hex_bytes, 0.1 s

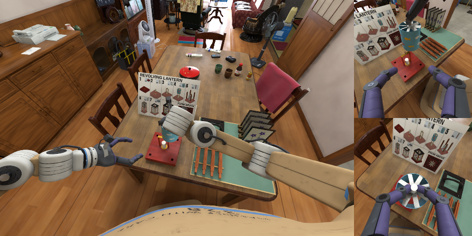R -29 477 367, -14 78 61, 97 -1 23, 6, tips 0 -10 145, 0 13 146. L -169 496 245, 61 62 50, 64 0 -77, 67, tips 0 42 146, 0 -42 147. Base. Head -9 51. Camera 1505, 0 78 63, 100 0 0

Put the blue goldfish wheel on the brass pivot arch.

7E777B8718287F27D6FFF80080080080080080080080080080080080076E800800800800800800800800800800800
